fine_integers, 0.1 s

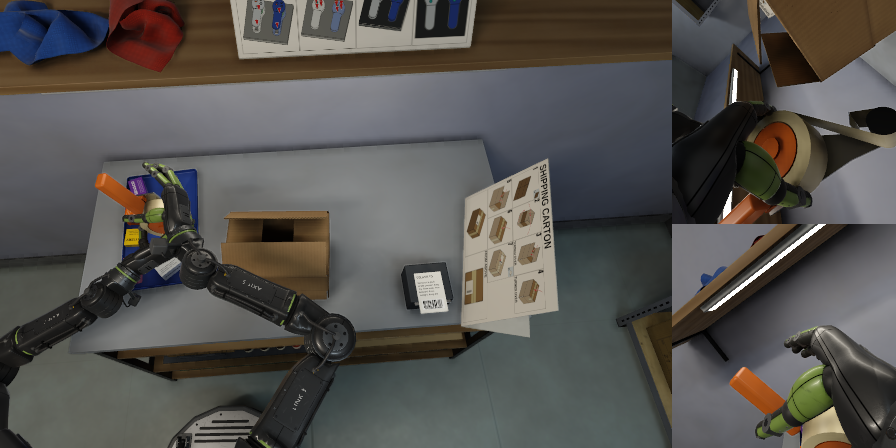R 605 11 439, 40 90 -19, 89 -34 29, 96, tips 15 -12 123, 21 106 124, 4 106 125, -12 107 121, -28 105 102. L 613 11 285, 100 -1 2, 1 100 -8, 96, tips 17 7 124, 21 -111 120, 4 -110 125, -12 -108 121, -28 -106 101. Base. Camera 135 -388 1237, 44 -1 -90, -2 -100 1
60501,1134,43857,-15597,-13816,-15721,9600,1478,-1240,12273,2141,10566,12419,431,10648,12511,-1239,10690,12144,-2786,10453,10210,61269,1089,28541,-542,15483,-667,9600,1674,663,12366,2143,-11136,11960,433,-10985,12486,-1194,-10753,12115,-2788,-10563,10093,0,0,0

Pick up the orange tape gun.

60909,1977,43291,-15272,-13371,-15973,9600,1472,-1250,12269,2078,10666,12425,427,10635,12512,-1244,10690,12142,-2853,10446,10171,61160,1180,28616,-534,15466,-663,8748,1065,-2039,12465,1960,-9439,12460,583,-8708,12670,-1115,-9493,12404,-2788,-10565,10090,-8,14,3
